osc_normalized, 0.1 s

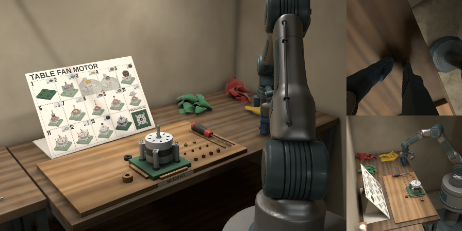R 478 -393 17, 1 0 -100, -74 67 0, 26. Base. Camera -441 611 579, 78 -51 -35, -56 -83 -2

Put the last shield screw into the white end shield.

[-0.021, -0.024, 0.001, 0.000, 0.000, 0.000, 0.41, 0.000, 0.000, 0.000]
